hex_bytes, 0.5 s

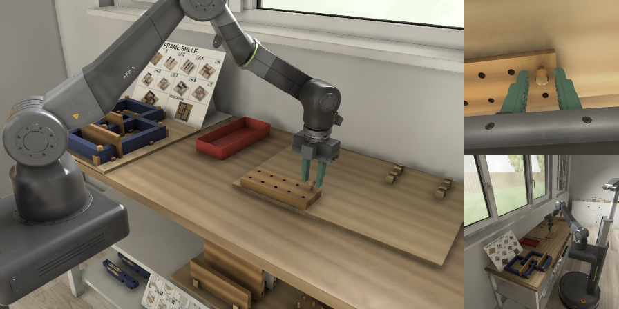R 210 542 946, 0 100 1, 77 1 -64, 30. Base. Camera 609, 0 44 90, 100 0 0

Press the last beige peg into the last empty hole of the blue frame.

800800800800800800FF1800800800
